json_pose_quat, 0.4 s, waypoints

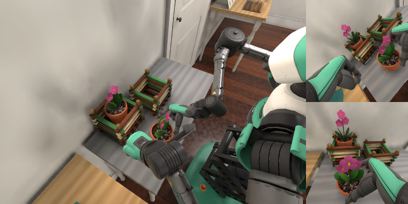R 393 223 936, 14 51 -85, 95 -32 -4, 96, tips 15 -12 123, 24 104 125, 7 107 125, -10 40 66, -22 39 60. L 381 382 1002, 0 0 -100, -98 17 0, 0, tips 12 -39 123, 19 -49 125, 6 -44 68, -10 -41 61, -21 -40 55. Base. Camera 242 513 1514, 37 -49 -79, -80 -60 0
{"right": {"position": [0.393, 0.223, 0.936], "rotation": [0.175, -0.784, -0.556, -0.213], "gripper": 0.096, "thumb": [0.015, -0.012, 0.123], "index": [0.024, 0.104, 0.125], "middle": [0.007, 0.107, 0.125], "ring": [-0.010, 0.040, 0.066], "little": [-0.022, 0.039, 0.060]}, "left": {"position": [0.381, 0.382, 1.002], "rotation": [0.001, 0.643, -0.766, 0.000], "gripper": 0.000, "thumb": [0.012, -0.039, 0.123], "index": [0.019, -0.049, 0.125], "middle": [0.006, -0.044, 0.068], "ring": [-0.010, -0.041, 0.061], "little": [-0.021, -0.040, 0.055]}, "base": [0.000, 0.000, 0.000]}

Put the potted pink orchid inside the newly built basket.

{"right": {"position": [0.396, 0.237, 0.910], "rotation": [0.175, -0.784, -0.556, -0.214], "index": [0.024, 0.106, 0.125], "middle": [0.007, 0.106, 0.125], "ring": [-0.010, 0.040, 0.065], "little": [-0.021, 0.039, 0.060]}, "left": {"position": [0.382, 0.382, 1.003], "thumb": [0.014, -0.043, 0.122], "index": [0.019, -0.051, 0.125], "middle": [0.006, -0.044, 0.069], "ring": [-0.010, -0.042, 0.061]}}
